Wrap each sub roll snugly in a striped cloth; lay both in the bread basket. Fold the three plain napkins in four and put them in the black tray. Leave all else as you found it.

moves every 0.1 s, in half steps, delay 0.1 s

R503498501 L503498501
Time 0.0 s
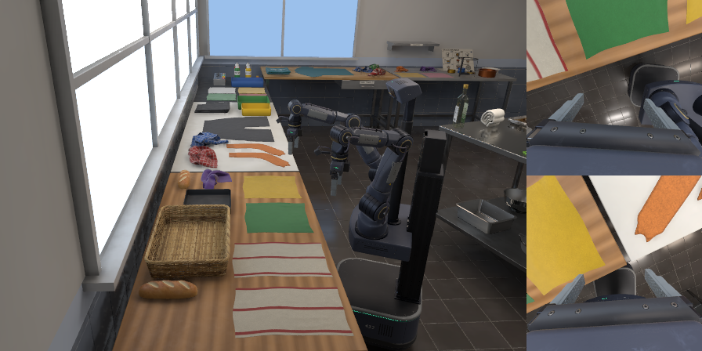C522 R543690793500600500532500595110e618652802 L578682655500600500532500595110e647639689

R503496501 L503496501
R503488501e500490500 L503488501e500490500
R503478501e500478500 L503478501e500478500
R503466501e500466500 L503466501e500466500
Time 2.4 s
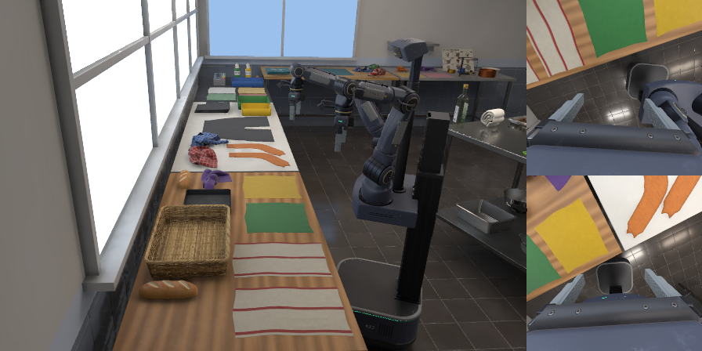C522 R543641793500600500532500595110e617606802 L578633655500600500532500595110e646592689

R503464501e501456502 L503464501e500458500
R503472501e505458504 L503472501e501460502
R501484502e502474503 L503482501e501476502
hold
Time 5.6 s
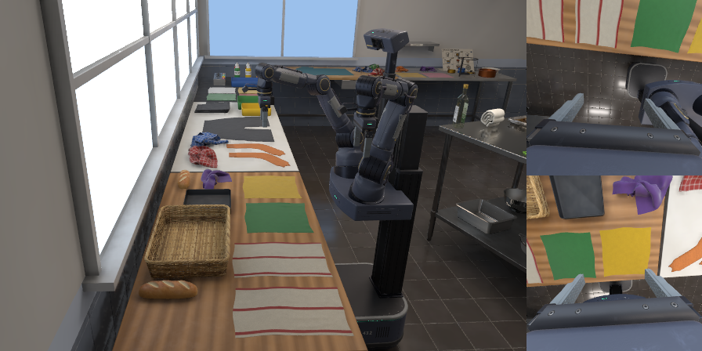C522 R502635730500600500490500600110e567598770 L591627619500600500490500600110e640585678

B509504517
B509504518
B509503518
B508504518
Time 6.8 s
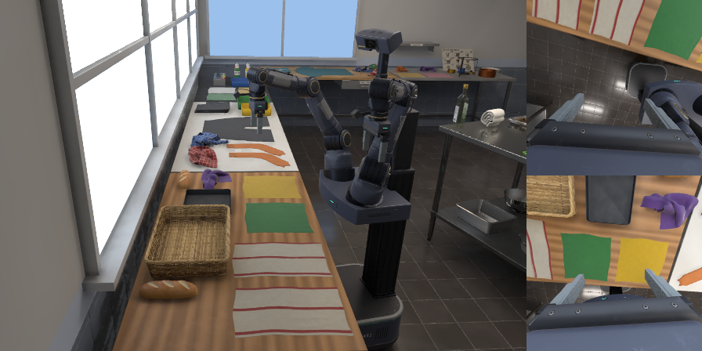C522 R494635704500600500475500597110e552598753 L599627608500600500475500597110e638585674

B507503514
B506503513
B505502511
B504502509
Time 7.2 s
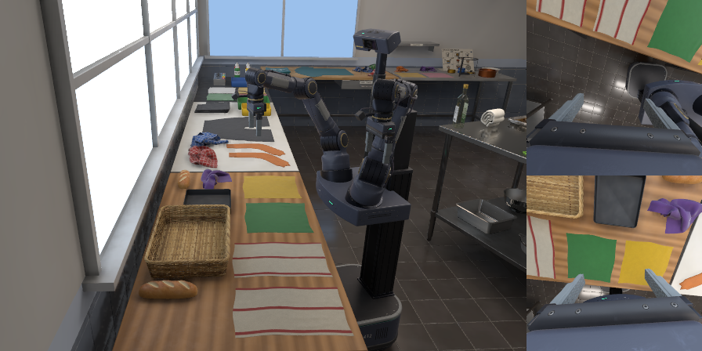C522 R493635698500600500472500596110e549598749 L602627605500600500472500596110e638585673

B504501508
B504501507
B503501506
B502501504
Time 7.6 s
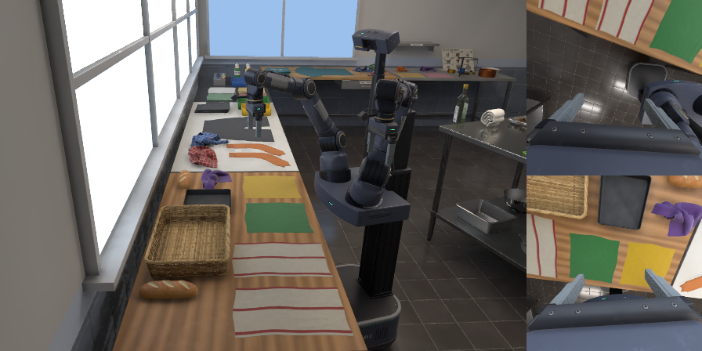C522 R492635694500600500470500595110e547598746 L603627604500600500470500595110e638585672

hold
hold
hold
hold
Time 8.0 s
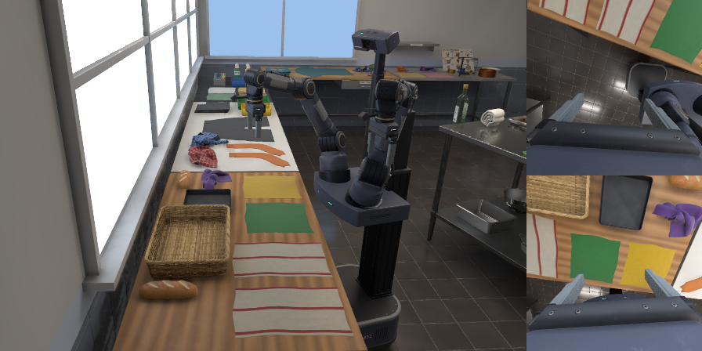C522 R492635694500600500469500595110e547598746 L603627604500600500469500595110e638585672

hold
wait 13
R493502512501496502500
R485504524501490502500
R473508539500484504500
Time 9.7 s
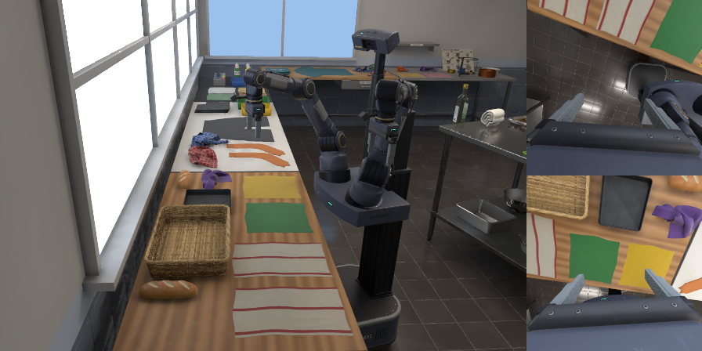C522 R491636696499600501466499594110e547598747 L603627604500600500469500595110e638585672

R462514548502480506496
R452518559503474508500
R445524563505472508493
R444528561505470508500
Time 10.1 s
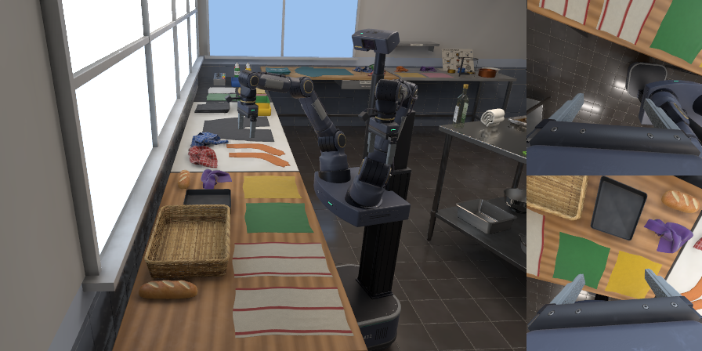C522 R481640707494600502450495587110e545597753 L603627604500600500469500595110e638585672

R443532560504470510491
R445534559504470510500
R442536558504470510500
R440540555504470510500
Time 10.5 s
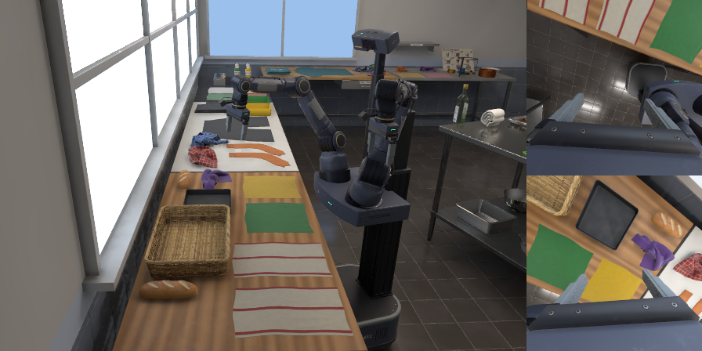C522 R468648719487599503432489573101e541598759 L603627604500600500469500595110e638585672

R443542553505470508496
R444544550505470508500
R443544548504470510500
R440548548504470510500
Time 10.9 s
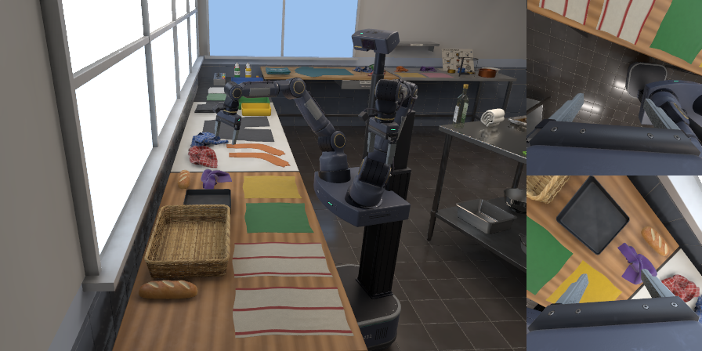C522 R455657730480598503419482555097e536601764 L603627604500600500469500595110e638585672

R441550545504470510496
R440550543504470510500
R441550542504472510500
R443552541504470510500
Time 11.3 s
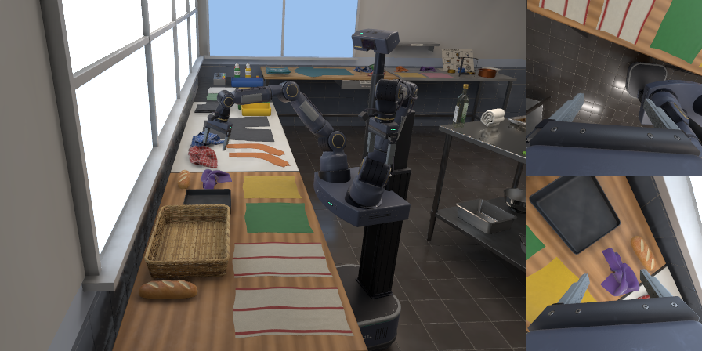C522 R442669739474597500410475536093e530607767 L603627604500600500469500595110e638585672

R442554539504470510496
R439556539505472508500
R439560534506474510500
R440564533508476512500
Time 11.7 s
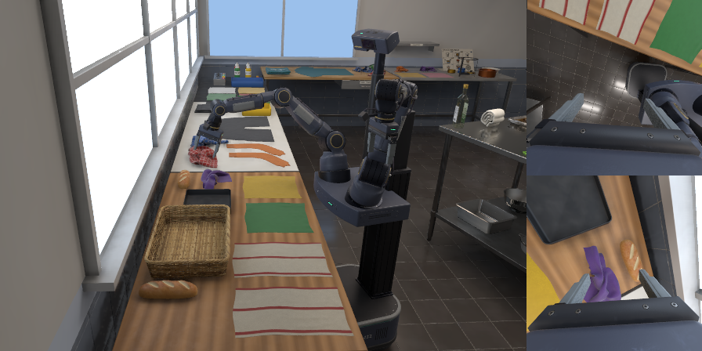C522 R428681746468595498406469515089e522616770 L603627604500600500469500595110e638585672

R439570531508476512496
R443566527506478510500
R452560521506482510500
R465546515505486508500
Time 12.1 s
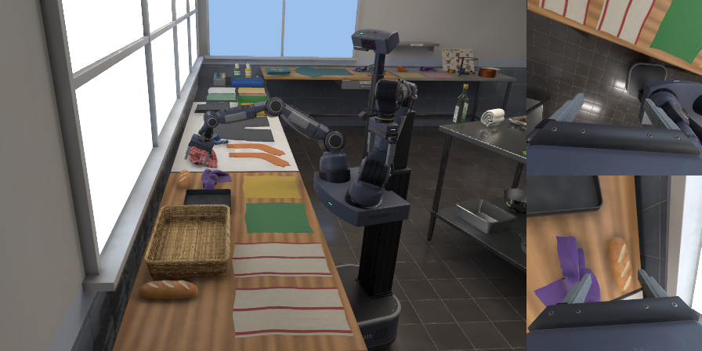C522 R416696752462592497408462498085e514629771 L603627604500600500469500595110e638585672

R476532511503490505500
R489514505
hold
R503498501
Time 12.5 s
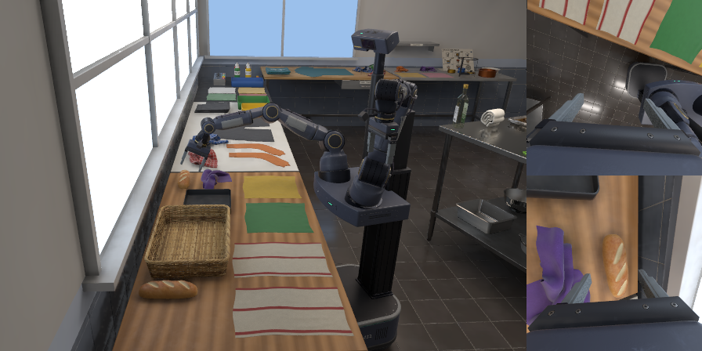C522 R413700754460592497409460493085e512633772 L603627604500600500469500595110e638585672

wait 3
R503496501
hold
hold
R503498501
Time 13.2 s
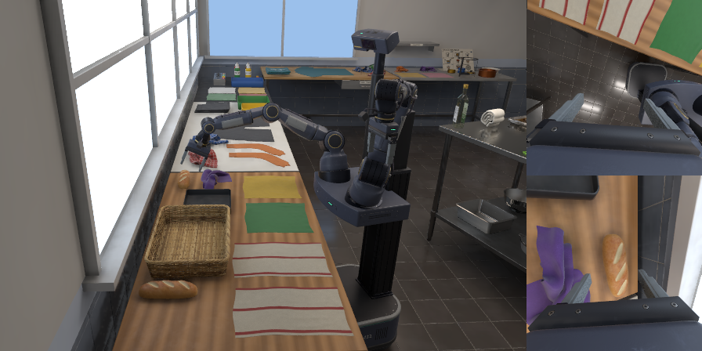C522 R413700754460592497409460493085e512633772 L603627604500600500469500595110e638585672

hold
R503498501
R504498502
R504498507 B501502500
R505498511 B503505500
R506498513 B505507500
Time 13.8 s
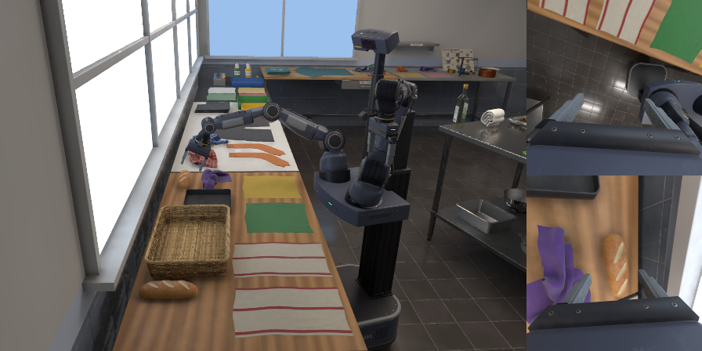C522 R413700754460592497409460493085e512632772 L603627604500600500469500595110e638585671

R507498515 B505507500
R506498517 B505507500
R506498517 B504506500
R505498511 B503505500
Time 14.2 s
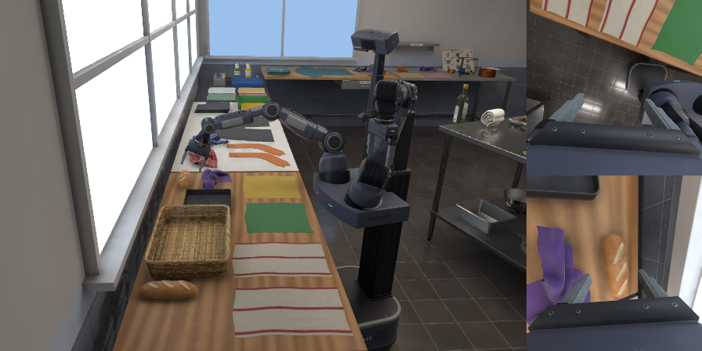C522 R413700754460591497409460493085e512631771 L602627600500600500469500595110e636585668

hold
hold
hold
hold
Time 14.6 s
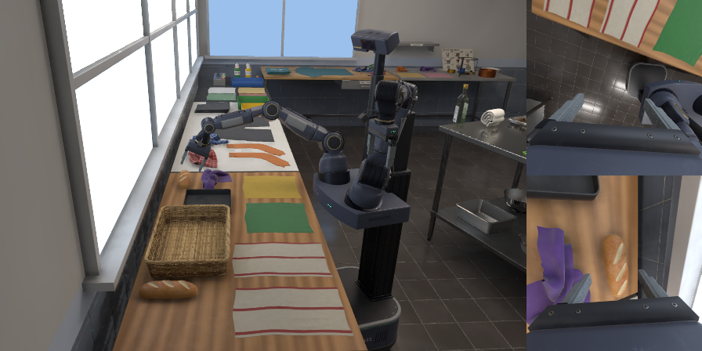C522 R413700754460592497409460493085e512630770 L602627599500600500469500595110e636585667

hold
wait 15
R500502504500500500497
R495508508
R491516513500498500500
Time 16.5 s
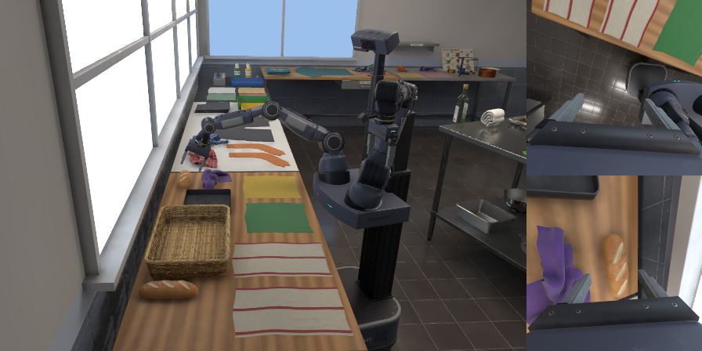C522 R413700754460592497409460493085e511632770 L602627599500600500469500595110e636585667

R489522516502498499500
R487528517502498499497
R485532514502498499495
R484532508500498500500
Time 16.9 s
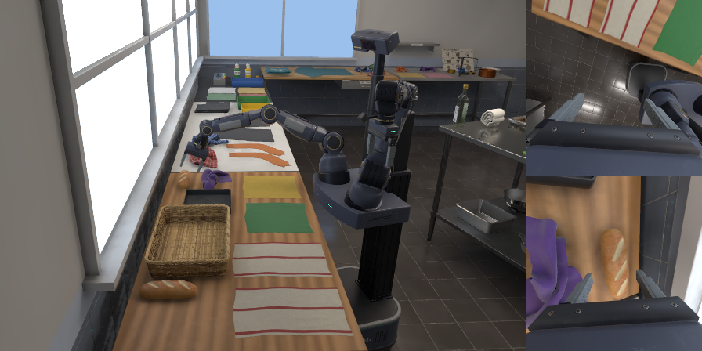C522 R410706757461592497408461492077e509639770 L602627599500600500469500595110e636585667

R485534502500498500500
R487532501
R488528500
R493520500
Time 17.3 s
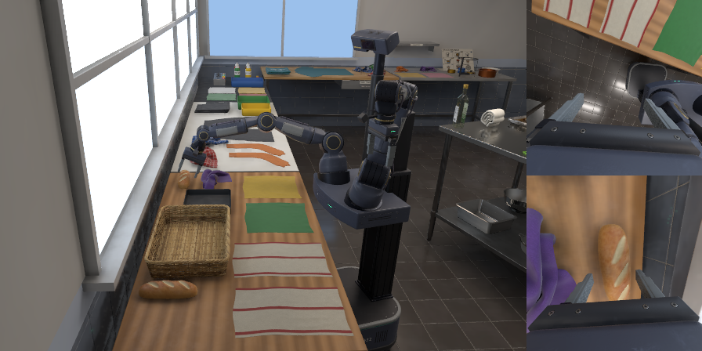C522 R406713758461592497408461491077e506648768 L602627599500600500469500595110e636585667

R496512500
R498506501
hold
hold
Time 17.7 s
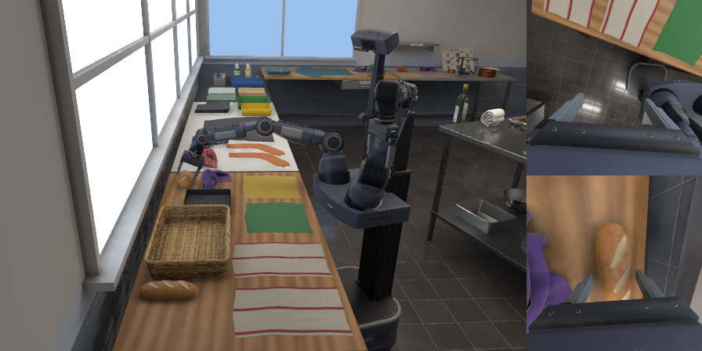C522 R405716758461592497408461491077e505651768 L602627599500600500469500595110e636585667

hold
R502500499
R500502500
R500504500
R500506500
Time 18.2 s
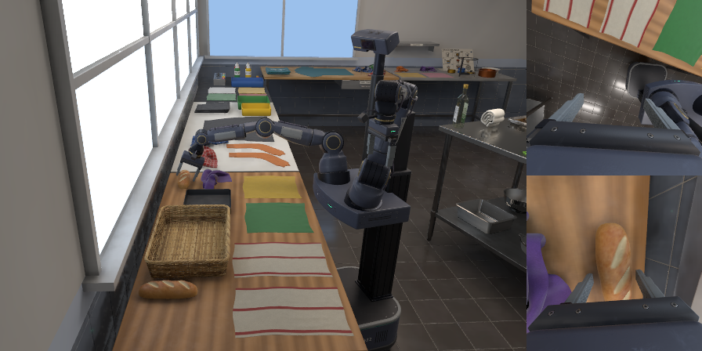C522 R404717758461592497408461491077e505652767 L602627599500600500469500595110e636585667

R500506500
R500504500501500502500
R503498501500500500500
R503498501500500500500
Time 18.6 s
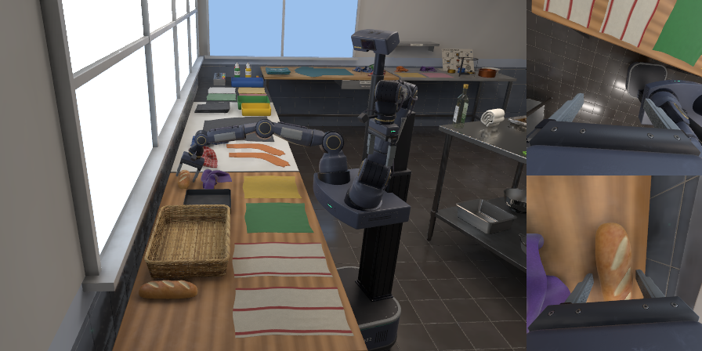C522 R405718758461592497408461490077e505653767 L602627599500600500469500595110e636585667

hold
hold
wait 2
R498498501501500502497
hold
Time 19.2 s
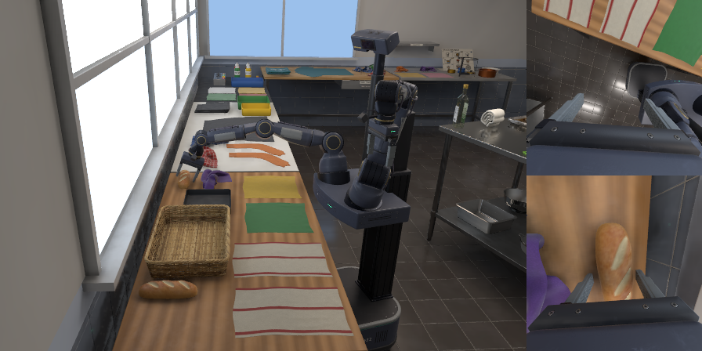C522 R404718758461592497408461491077e505653767 L602627599500600500469500595110e636585667

R497500499
hold
hold
R500500500500500500497
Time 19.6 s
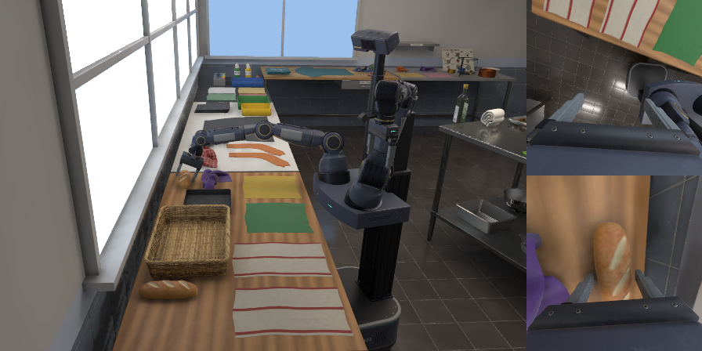C522 R404718758461592498409461490074e504655766 L602627599500600500469500595110e636585667

hold
R503500501500500500497
hold
R503498501500500500497
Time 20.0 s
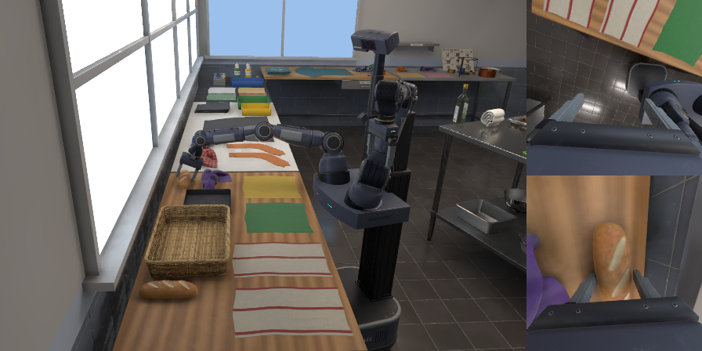C522 R403718758461592497408461490068e504655766 L602627599500600500469500595110e636585667

hold
R503498501500500500497
hold
R503498501500500500497
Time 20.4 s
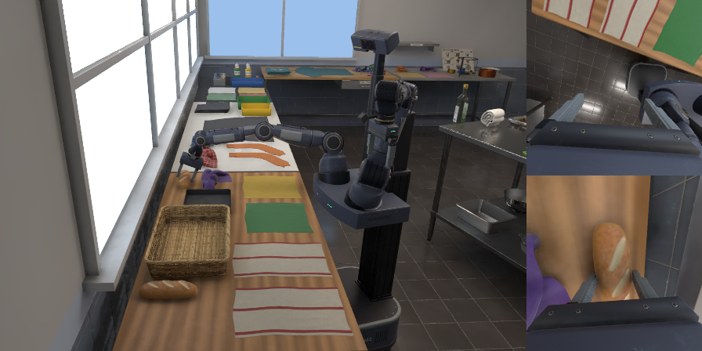C522 R403718758461592498408461490064e504656765 L602627599500600500469500595110e636585667

hold
R503498501498500501497
hold
R503498501501500502497
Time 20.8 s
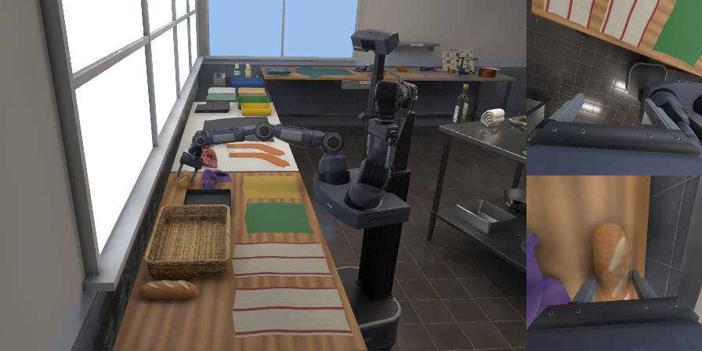C522 R403718758461592497408461491061e504655766 L602627599500600500469500595110e636585667

hold
R502498499500500500497
hold
R503498501500500500497
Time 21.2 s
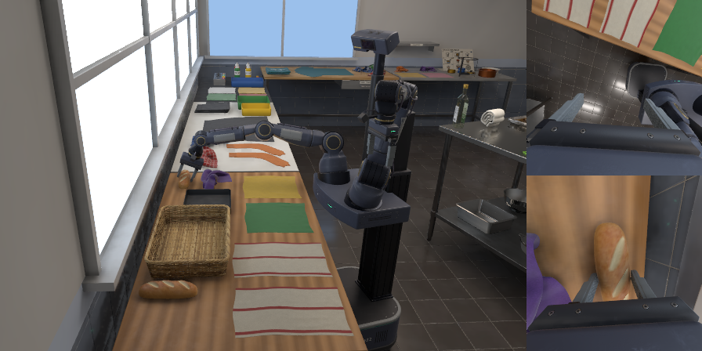C522 R403718758461592497409461490059e504655766 L602627599500600500469500595110e636585667

hold
R503498501500500500497
hold
R503498501500500500497
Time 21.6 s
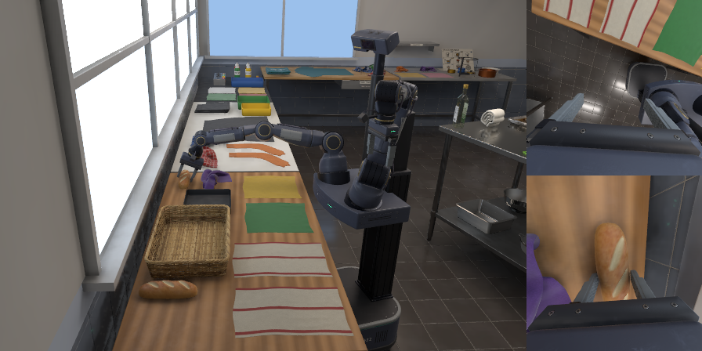C522 R403718758461592497409461490058e504655766 L602627599500600500469500595110e636585667

R503496501500500500497
R504492500500500500497
R506488501500500500497
R506482501500500500497
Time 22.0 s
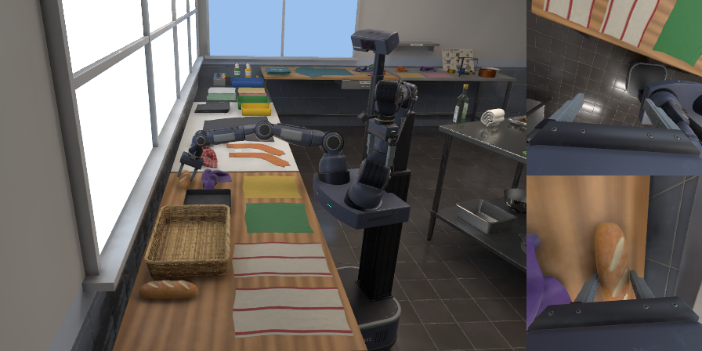C522 R404717758461592497408461490056e504654766 L602627599500600500469500595110e636585667

R507480500500500500497
R510476501500500500497
R510474501500500500497
R510474501500500500497
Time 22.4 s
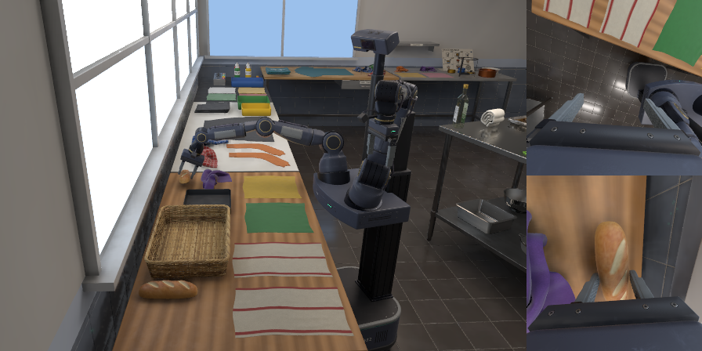C522 R405713758461592498408461490055e505649767 L602627599500600500469500595110e636585667

R508474502500500500497
R508476502500500500497
R509478499500500500497
R509480499500500500497
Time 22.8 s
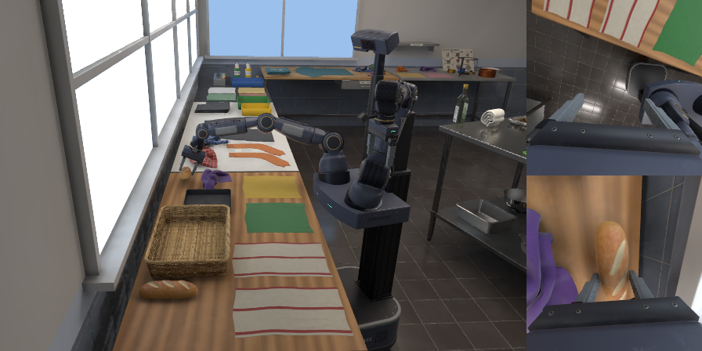C522 R406708758461592498408461490054e507644768 L602627599500600500469500595110e636585667

R507480500498500501497
R507486500498500501497
R504490500500500500497
R503494501500500500497
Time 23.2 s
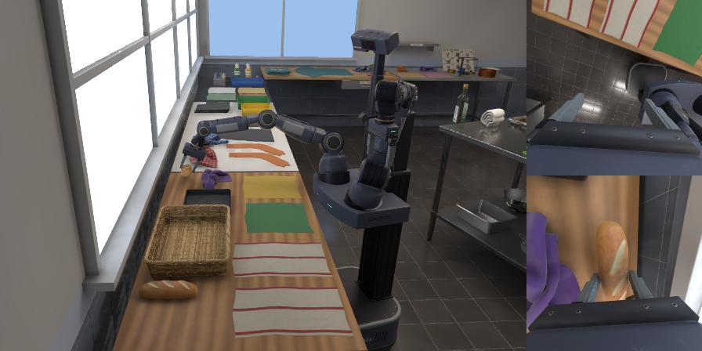C522 R407705758461592497408461491053e507641769 L602627599500600500469500595110e636585667

R503498501500500500497
R503498501501500502497
R503498501501500502497
R502498499500500500497
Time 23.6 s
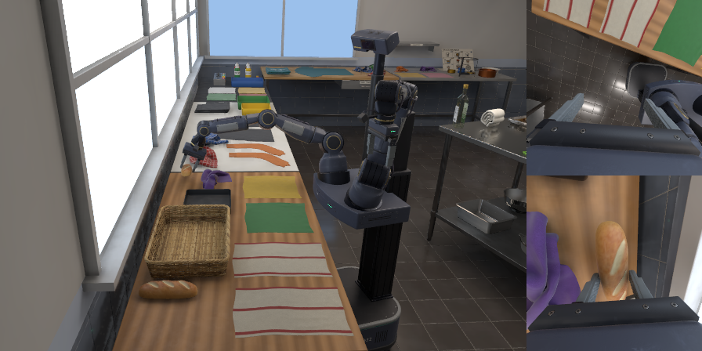C522 R407705758460592498409460490053e508641769 L602627599500600500469500595110e636585667

R501498502500500500497
R503498501500500500497
R503498501500500500497
R503498501500500500497
R502498499
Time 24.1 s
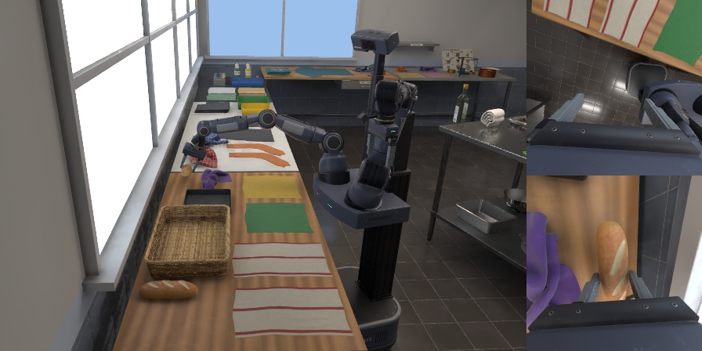C522 R407705758461592498409461490053e508641769 L602627599500600500469500595110e636585667

R502496499500500500497
hold
R503498501500500500497
R507494500
R515484502
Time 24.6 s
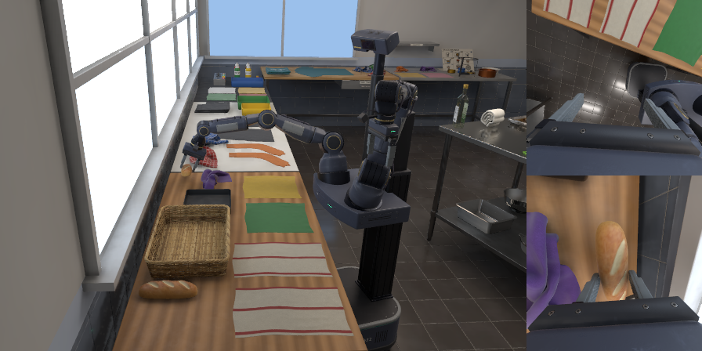C522 R407705758461592498408461490052e508641769 L602627599500600500469500595110e636585667

R524468501
R534454502
R545448500
R552452500
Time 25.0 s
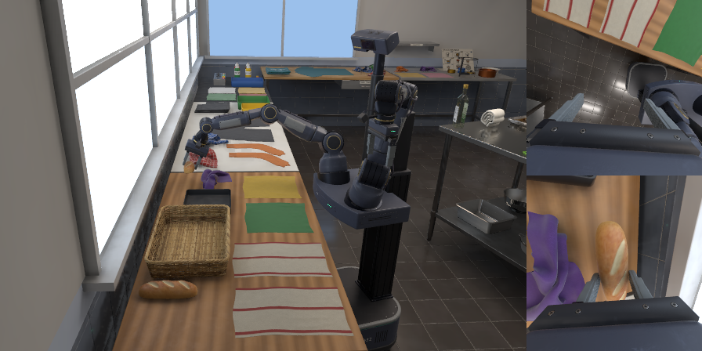C522 R413698758461592498409461490052e513628772 L602627599500600500469500595110e636585667

R554466496500498500500
R558482494500496500500
R561494492500496500500
R562498489500496500500
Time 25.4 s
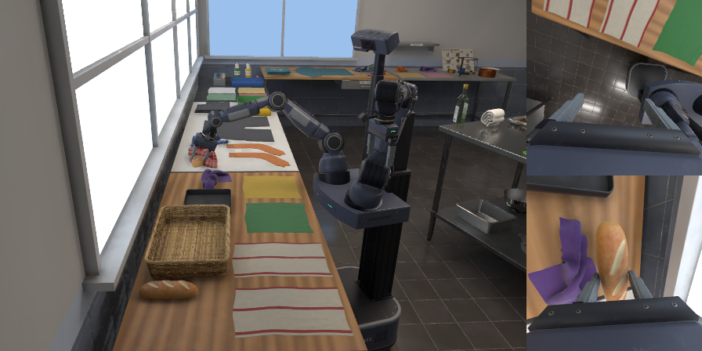C522 R424693757461592497409461489052e522616776 L602627599500600500469500595110e636585667

R562498486499496498500
R563498484499496498500
R561498480500496500500
R563498476500494500500
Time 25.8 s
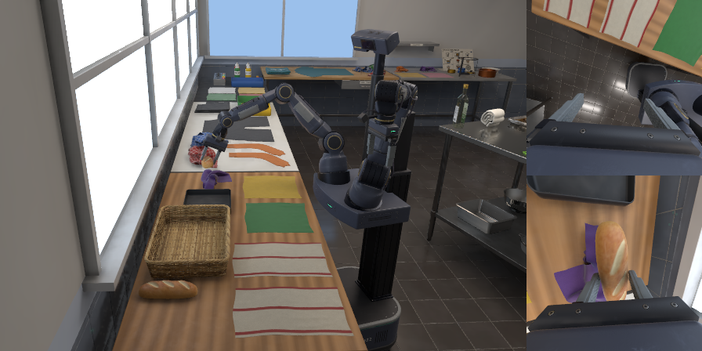C522 R437693754461592495409461486052e530607778 L602627599500600500469500595110e636585667

R562498475
R564498471499496498500
R563498469500494500500
R564498466500494500500
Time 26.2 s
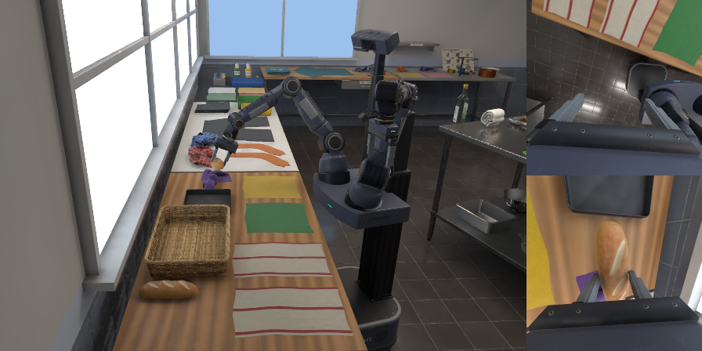C522 R450693748461592494410461483052e538601778 L602627599500600500469500595110e636585667

R563498465500496500500
R565498461499496498500
R566498458499496498500
R566498455500496500500
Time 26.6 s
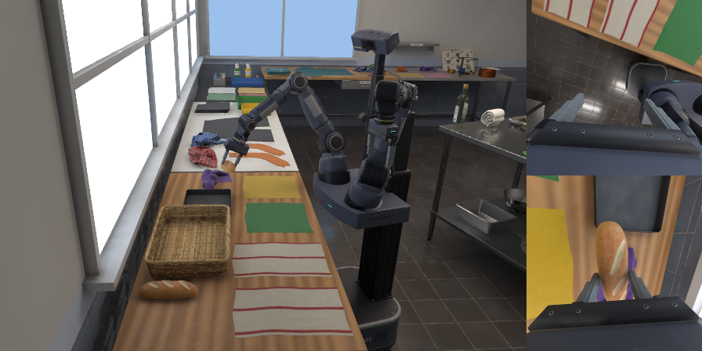C522 R464693740461592492410461480052e545596776 L602627599500600500469500595110e636585667

R569498452500496500500
R568498450500494500500
R570500446
R571498443497496499500
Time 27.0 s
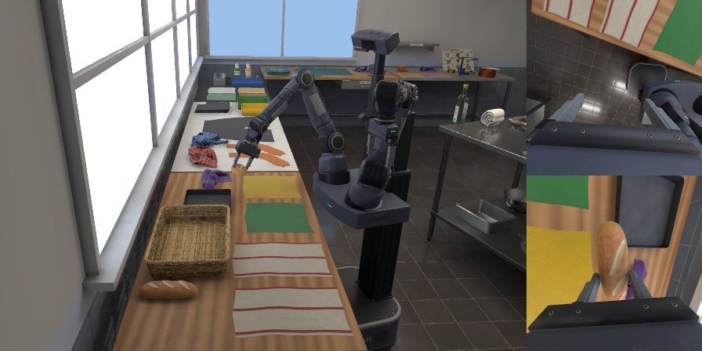C522 R478693730462592491411461477052e551592773 L602627599500600500469500595110e636585667

R571498441497496499500
R572498438500494500500
R570500439500494500500
R571500436
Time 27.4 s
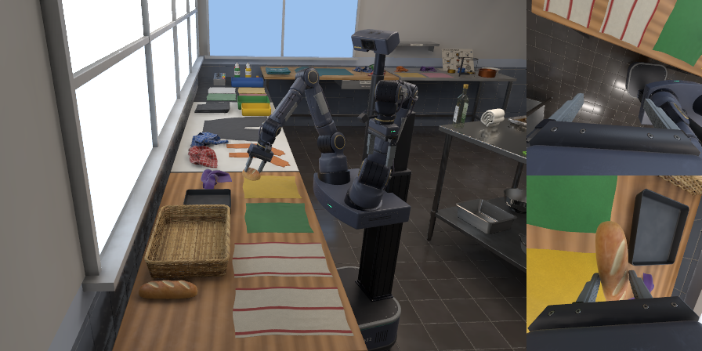C522 R493693717462592489412460474052e555590769 L602627599500600500469500595110e636585667

R569500437499496498500
R564498440500496500500
R553498452500496500500
R539498464
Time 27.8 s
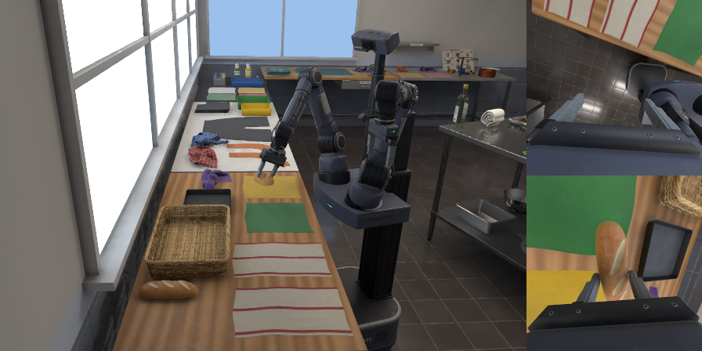C522 R507693704462592488413460472052e557588763 L602627599500600500469500595110e636585667

R524500478
hold
R503498501
hold
